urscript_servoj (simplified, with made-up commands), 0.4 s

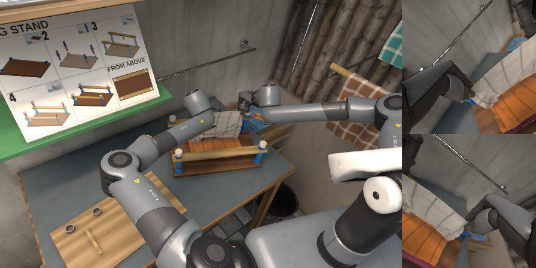R joints 96 59 -104 100 52 -47 84, 705 -131 1018, 14 0 -99, 99 0 14, 0, tips 14 42 124, 24 51 125, 6 51 125, -13 48 120. L joints 78 49 -78 92 48 -56 66, 717 66 1015, 13 -2 -99, -98 14 -13, 0, tips 16 -39 124, 24 -50 125, 6 -48 125, -13 -48 121. Torso joints 660. Base. Camera -51 303 1730, 66 -23 -71, -27 -96 7
right: servoj([1.6756, 1.0330, -1.8218, 1.7424, 0.9102, -0.8279, 1.4664])
right: rq_move(255)
right: set_thumb([0.014, 0.042, 0.124])
right: set_index([0.024, 0.051, 0.125])
right: set_middle([0.006, 0.051, 0.125])
right: set_ring([-0.013, 0.048, 0.120])
left: servoj([1.3619, 0.8520, -1.3691, 1.6036, 0.8455, -0.9744, 1.1522])
left: rq_move(255)
left: set_thumb([0.016, -0.039, 0.124])
left: set_index([0.024, -0.050, 0.125])
left: set_middle([0.006, -0.048, 0.125])
left: set_ring([-0.013, -0.048, 0.121])
set_torso([0.660])
set_base([0.000, 0.000, 0.0000])

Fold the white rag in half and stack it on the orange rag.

right: servoj([1.6357, 1.0714, -1.8231, 1.8253, 0.7739, -0.8457, 1.5688])
right: set_thumb([0.022, 0.074, 0.108])
right: set_index([0.022, 0.031, 0.116])
right: set_middle([0.006, 0.042, 0.119])
right: set_ring([-0.012, 0.048, 0.120])
left: servoj([1.3086, 0.8959, -1.3721, 1.6973, 0.7373, -0.9643, 1.2294])
left: set_thumb([0.021, -0.072, 0.109])
left: set_index([0.022, -0.031, 0.116])
left: set_middle([0.006, -0.038, 0.120])
set_base([0.000, 0.000, 0.0002])
